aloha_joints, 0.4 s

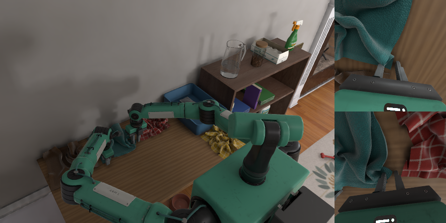R joints 79 5 -93 48 88 -76 -137, 743 -10 15, 0 8 -100, 0 -100 -8, 23. L joints 85 28 -105 71 88 -69 -46, 719 191 14, 7 -1 -100, -100 2 -7, 30. Torso joints 653. Base. Camera -157 535 1158, 57 -49 -66, -62 -78 4
[1.482, 0.487, -1.828, 1.242, 1.540, -1.203, -0.810, 0.27, 1.378, 0.086, -1.631, 0.839, 1.531, -1.327, -2.385, 0.21, 0.653, 0.000, 0.000, 0.000]

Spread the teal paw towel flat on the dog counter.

[1.475, 0.477, -1.825, 1.217, 1.545, -1.204, -0.832, 0.22, 1.375, 0.081, -1.632, 0.830, 1.530, -1.326, -2.389, 0.21, 0.652, 0.000, 0.000, 0.000]
